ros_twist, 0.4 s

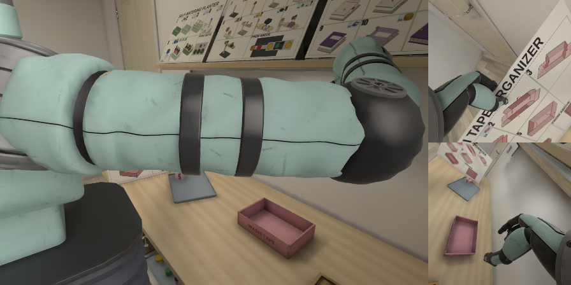R 578 -192 1134, 0 0 -100, 50 87 0, 32, tips 13 9 104, 13 70 105, 5 36 62. L 401 721 1007, -5 -23 -97, -20 -95 24, 0, tips 14 -36 103, 18 -46 105, 4 -44 105. Base. Camera 74 -505 1314, 51 79 -32, 84 -55 -2

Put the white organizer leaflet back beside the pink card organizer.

right_twist: {linear: {x: 0.000, y: 0.000, z: 0.000}, angular: {x: 0.00, y: 0.00, z: 0.00}}
right_gripper: {position: 0.032}
right_thumb: {thumb_x: 0.000, thumb_y: 0.000, thumb_z: 0.000}
right_index: {index_x: 0.000, index_y: 0.000, index_z: 0.000}
right_middle: {middle_x: 0.000, middle_y: 0.000, middle_z: 0.000}
left_twist: {linear: {x: -0.003, y: -0.117, z: 0.062}, angular: {x: 0.00, y: 0.00, z: 0.00}}
left_gripper: {position: 0.000}
left_thumb: {thumb_x: 0.000, thumb_y: 0.000, thumb_z: 0.000}
left_index: {index_x: 0.000, index_y: 0.000, index_z: 0.000}
left_middle: {middle_x: 0.000, middle_y: 0.000, middle_z: 0.000}
cmd_vel: {linear: {x: 0.000, y: 0.000}, angular: {z: 0.000}}
